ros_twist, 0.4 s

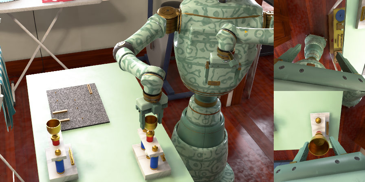R 562 -300 214, -1 0 -100, -51 86 0, 64. L 349 -16 282, 0 0 -100, 0 -100 0, 110. Base. Camera 1662 -314 1139, -82 -3 -58, -5 100 1

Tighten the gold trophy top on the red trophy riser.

right_twist: {linear: {x: 0.001, y: -0.003, z: 0.001}, angular: {x: 0.00, y: 0.00, z: -1.88}}
right_gripper: {position: 0.047}
left_twist: {linear: {x: 0.000, y: 0.000, z: 0.000}, angular: {x: 0.00, y: 0.00, z: 0.00}}
left_gripper: {position: 0.110}
cmd_vel: {linear: {x: 0.000, y: 0.000}, angular: {z: 0.000}}
